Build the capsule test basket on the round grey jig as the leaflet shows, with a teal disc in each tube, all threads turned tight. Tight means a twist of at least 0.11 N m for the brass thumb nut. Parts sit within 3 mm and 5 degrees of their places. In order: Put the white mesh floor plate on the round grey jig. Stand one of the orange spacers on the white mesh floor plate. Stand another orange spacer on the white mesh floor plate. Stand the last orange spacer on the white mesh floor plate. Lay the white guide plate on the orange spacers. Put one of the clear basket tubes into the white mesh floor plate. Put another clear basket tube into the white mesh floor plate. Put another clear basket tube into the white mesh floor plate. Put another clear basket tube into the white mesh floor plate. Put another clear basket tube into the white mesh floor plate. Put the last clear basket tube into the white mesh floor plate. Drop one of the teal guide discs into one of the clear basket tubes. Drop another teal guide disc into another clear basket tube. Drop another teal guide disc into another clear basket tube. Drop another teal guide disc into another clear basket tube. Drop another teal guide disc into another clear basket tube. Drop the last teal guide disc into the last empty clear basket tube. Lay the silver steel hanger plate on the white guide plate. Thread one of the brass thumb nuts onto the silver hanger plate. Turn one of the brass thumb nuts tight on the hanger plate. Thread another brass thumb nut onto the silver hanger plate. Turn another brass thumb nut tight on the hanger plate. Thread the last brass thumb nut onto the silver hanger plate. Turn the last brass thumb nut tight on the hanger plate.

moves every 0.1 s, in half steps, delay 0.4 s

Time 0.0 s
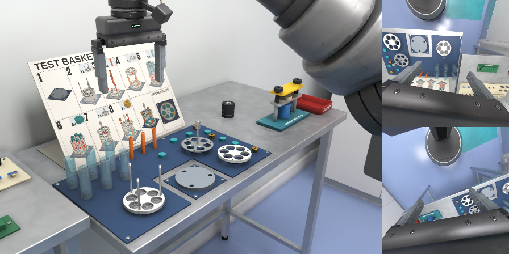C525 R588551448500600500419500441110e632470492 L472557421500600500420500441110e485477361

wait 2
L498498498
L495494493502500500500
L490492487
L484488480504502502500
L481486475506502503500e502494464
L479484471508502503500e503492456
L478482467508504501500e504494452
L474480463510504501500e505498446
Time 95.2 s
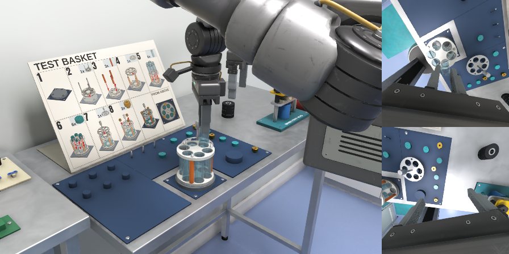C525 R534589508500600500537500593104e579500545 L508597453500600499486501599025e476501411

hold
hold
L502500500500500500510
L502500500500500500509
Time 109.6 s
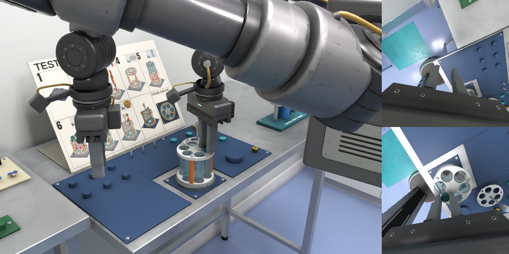C525 R510604446500600500445500584020e534508496 L459589396500600500486500599029e461498340

R500500500500500500510
R500500500500500500509
hold
hold
R502490502
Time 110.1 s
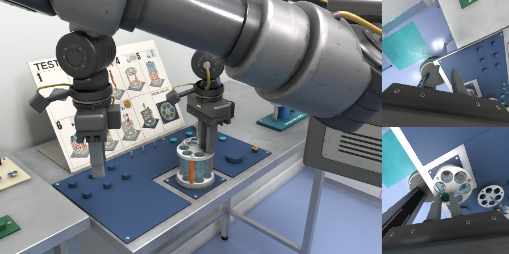C525 R510605446500600500445500584020e533508496 L459589396500600500486500599029e461498340

R500476502
R497464512500498500500
R489464525500494500500
R482472544500490500500
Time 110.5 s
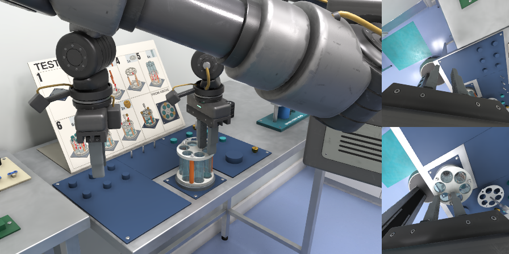C525 R510604446500600500445500584029e534508496 L459589396500600500486500599029e461498340

R474482561500486500500
R468498577500484500503
R463514588500482500500
R462528592500480500500
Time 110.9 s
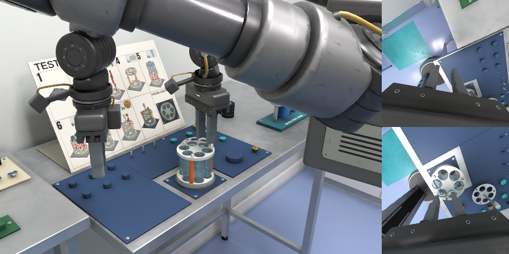C525 R508598451500600500442500582029e536503499 L459589396500600500486500599029e461498340

R462534592500480500500e514516536
R463540590500480502500e510520530
R465544588500480502500
R465550584500478502500
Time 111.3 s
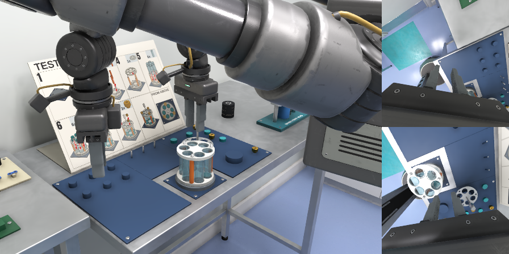C525 R502599465501600500434500575032e539503506 L459589396500600500486500599029e461498339

R466556582500478500500
R471558573500482500503
R477552558500484500500
R483540540502488502500
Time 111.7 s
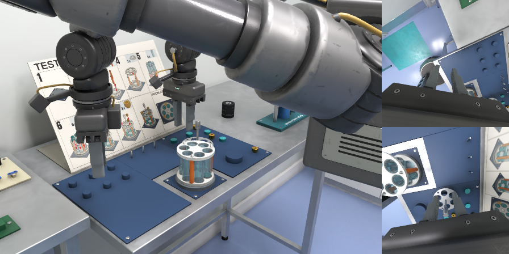C525 R494608485500600500423500564032e541509513 L459589396500600500486500599029e461498339

R489528527502492502500
R494516513
hold
hold
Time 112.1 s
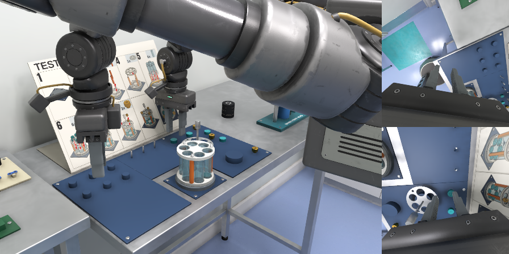C525 R489619498501600500416501554035e540517514 L459589396500600500486500599029e461498339

hold
R500510500
R500520502
R502526502
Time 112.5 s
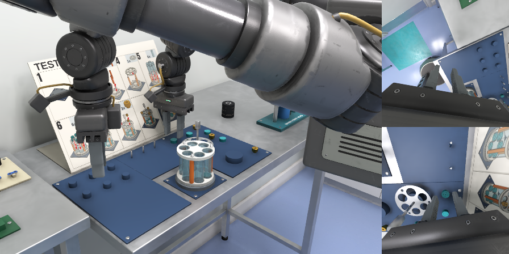C525 R488621499500600500415500553035e540519514 L459589396500600500486500599029e461498339

R500520502
R500512500
hold
hold
R500500500500498500481
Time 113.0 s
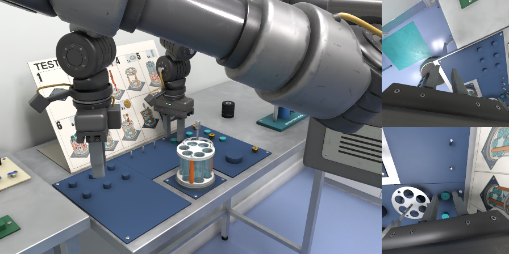C525 R488625500500600500415500553035e539522514 L459589396500600500486500599029e461498339

hold
hold
hold
hold
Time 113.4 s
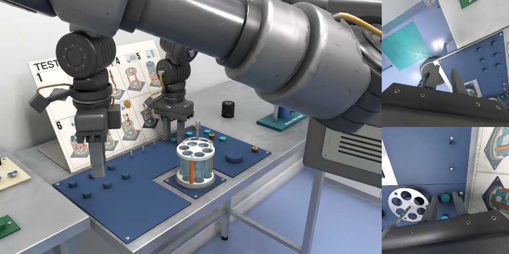C525 R488626500500600500415500553035e539522514 L459589396500600500486500599029e461498339

hold
R500482496
R501464490
R502444480
R508434471500498500500
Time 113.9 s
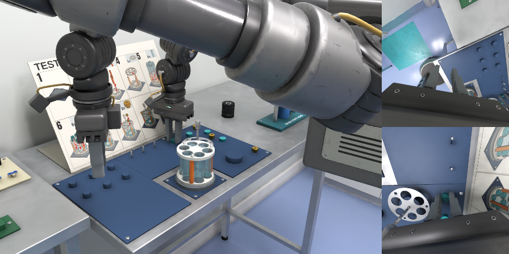C525 R488626500500600500415500552020e539522514 L459589396500600500486500599029e461498339

R509422457500496500500
R511416447
R512418435500496498500
R513426425
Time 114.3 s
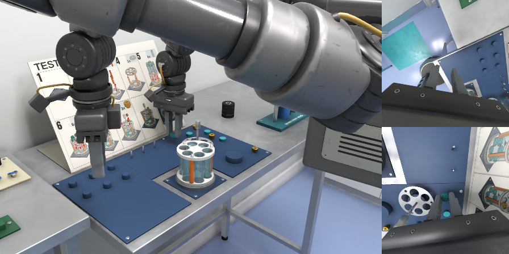C525 R488616496500600500415500552020e540515514 L459589396500600500486500599029e461498339

R515436415498496498500
R515446411498496500500
R516462407500496500500
R518484407500496500500
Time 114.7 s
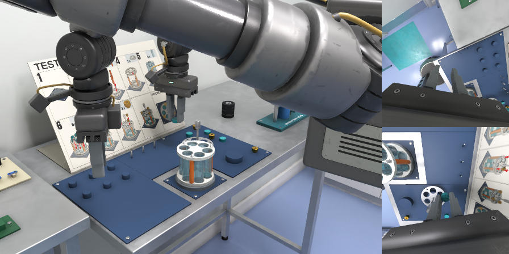C525 R490602486500600500413500550020e541506511 L459589396500600500486500599029e461498339

R515510411
R514530421498496500500
R512542437
R508542455500498500500
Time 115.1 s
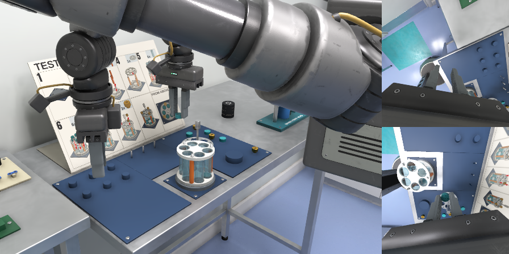C525 R494592466500600500412500548020e539498501 L459589396500600500486500599029e461498339

R505536472
R502526484
R501516492
hold
